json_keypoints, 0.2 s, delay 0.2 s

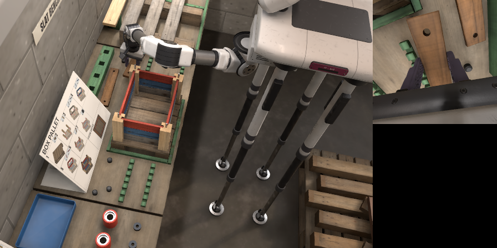R 743 -90 90, 1 0 -100, 99 -11 1, 43. Base. Camera 413 1268 1583, 0 -59 -81, -98 -17 12
{"arm": {"points": [742.2, -90.5, 209.9, 711.6, -86.6, 89.7, 774.4, -93.3, 90.1]}, "base": [0.0, 0.0, 0.000]}

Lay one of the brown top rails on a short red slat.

{"arm": {"points": [690.3, -99.7, 250.1, 668.8, -84.4, 130.1, 712.9, -114.5, 130.2]}, "base": [0.0, -0.2, 0.000]}
